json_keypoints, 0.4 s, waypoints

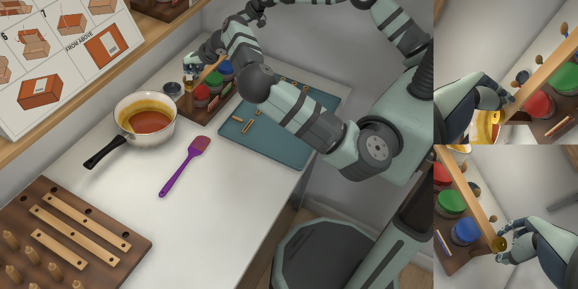R 687 -73 148, -1 0 -100, 90 43 -1, 16, tips 1 18 105, 24 56 106, 6 37 56, -8 35 51. L 651 167 145, 1 0 -100, -99 -16 -1, 0, tips 7 -42 102, 15 -36 103, 5 -36 62, -8 -34 55. Base. Camera -48 888 971, 42 -50 -76, -74 -67 3
{"right": {"points": [687.8, -73.5, 267.9, 670.6, -80.9, 148.0, 702.7, -65.4, 147.7], "thumb": [1.1, 18.2, 104.7], "index": [24.3, 55.9, 105.8], "middle": [5.6, 37.1, 56.2], "ring": [-8.3, 34.7, 50.6]}, "left": {"points": [649.7, 166.2, 264.8, 640.7, 165.0, 144.8, 660.5, 168.2, 144.9], "thumb": [6.9, -42.3, 101.7], "index": [15.3, -36.1, 103.2], "middle": [5.4, -36.4, 61.7], "ring": [-8.3, -33.7, 55.3]}, "base": [0.0, 0.0, 0.000]}

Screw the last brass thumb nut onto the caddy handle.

{"right": {"points": [688.3, -73.2, 267.3, 678.0, -77.3, 147.4, 696.0, -68.6, 147.2], "thumb": [5.9, 32.5, 104.1], "index": [21.6, 41.4, 102.9], "middle": [5.6, 37.2, 57.9], "ring": [-8.3, 34.4, 51.9]}, "left": {"points": [649.5, 167.1, 260.4, 639.8, 166.1, 140.4, 659.5, 169.4, 140.5], "thumb": [12.6, -36.6, 104.4], "index": [14.2, -41.4, 105.5], "middle": [5.4, -36.1, 61.5], "ring": [-8.3, -33.7, 55.4]}}
